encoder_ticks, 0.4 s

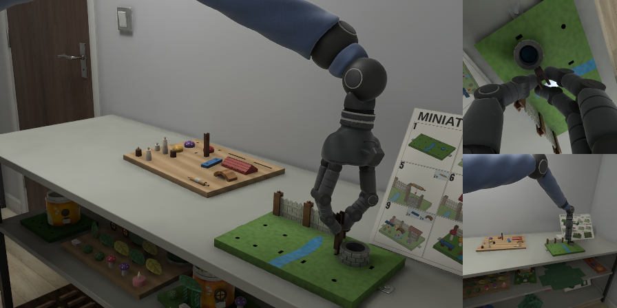R joints -22 114 -49 55 -43 55 -62, 256 -1180 84, -14 4 -99, -66 74 12, 0, tips 0 -13 176, 15 15 179, -15 2 175. Torso joints 609. Base. Camera -589 -1388 475, 85 44 -30, 47 -88 2
1795,3343,1492,2669,1563,2671,1347,0,0,-13,176,15,15,179,-15,2,175,609,0,0,2048

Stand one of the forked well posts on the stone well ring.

1792,3339,1496,2668,1565,2668,1349,0,0,-4,172,15,-3,171,-15,0,174,609,0,0,2048
